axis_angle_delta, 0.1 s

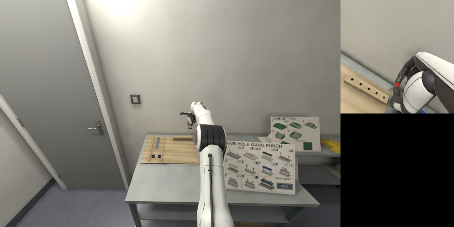R 824 -278 162, 1 -1 -100, 95 -30 1, 1, tips 24 49 155, 26 80 157, 9 63 92, -14 60 82, -31 59 74. Base. Camera 30 131 756, 85 -24 -46, -27 -96 0

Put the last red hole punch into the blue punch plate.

position: -1.6 -4.8 0.8; rotation: -0.01 -0.02 -1.00 3.3; gripper: 0.0; thumb: 0.0 0.3 -0.1; index: 0.1 -0.3 -0.2; middle: 0.0 0.0 0.0; ring: 0.0 0.0 0.0; little: 0.1 0.0 0.0
base: 0.0 0.0 0.0
